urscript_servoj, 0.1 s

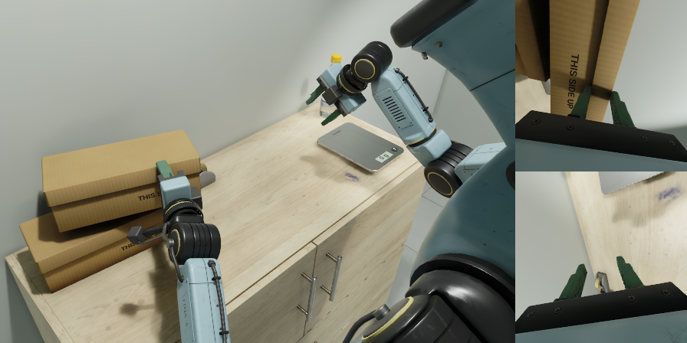R joints 40 23 -9 101 24 -101 -78, 575 -299 218, 58 1 -82, -81 -3 -58, 55. L joints 23 22 -25 105 8 -29 -68, 605 143 226, 94 -35 -4, 4 -2 100, 35. Torso joints 362. Camera -23 504 782, 56 -56 -61, -69 -72 2
servoj([0.7045, 0.3949, -0.1645, 1.7676, 0.4259, -1.7712, -1.3699]) # right
rq_move(127) # right
servoj([0.4029, 0.3919, -0.4410, 1.8333, 0.1439, -0.5108, -1.1931]) # left
rq_move(174) # left
set_torso([0.362])

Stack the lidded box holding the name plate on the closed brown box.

servoj([0.7034, 0.3953, -0.1639, 1.7685, 0.4263, -1.7706, -1.3700]) # right
servoj([0.3884, 0.2486, -0.3449, 1.7762, -0.0636, -0.5430, -1.1710]) # left
rq_move(197) # left
